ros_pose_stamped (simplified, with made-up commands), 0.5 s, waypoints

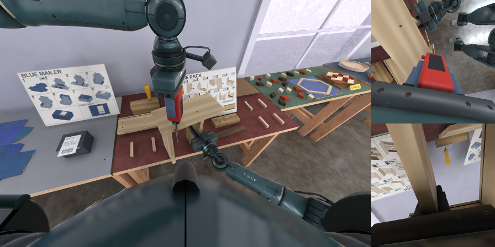R 497 -37 937, 88 47 2, -47 88 1, 16. L 382 34 1161, 0 0 -100, -98 22 0, 42. Base. Head 0 49. Camera 107 0 1403, 66 0 -75, 0 -100 0
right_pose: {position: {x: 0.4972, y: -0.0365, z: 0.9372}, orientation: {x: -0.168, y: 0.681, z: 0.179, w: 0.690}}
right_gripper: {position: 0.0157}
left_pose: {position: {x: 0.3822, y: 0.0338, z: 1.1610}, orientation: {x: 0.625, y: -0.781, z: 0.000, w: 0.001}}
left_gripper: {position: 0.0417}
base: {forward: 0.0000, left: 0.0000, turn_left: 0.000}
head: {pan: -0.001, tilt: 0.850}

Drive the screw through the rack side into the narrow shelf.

right_pose: {position: {x: 0.4970, y: -0.0365, z: 0.9361}, orientation: {x: -0.159, y: 0.683, z: 0.187, w: 0.688}}
right_gripper: {position: 0.0000}
left_pose: {position: {x: 0.3823, y: 0.0229, z: 1.2522}, orientation: {x: 0.576, y: -0.818, z: 0.000, w: 0.001}}
left_gripper: {position: 0.0317}
base: {forward: 0.0000, left: -0.0001, turn_left: 0.000}
head: {pan: -0.001, tilt: 0.849}
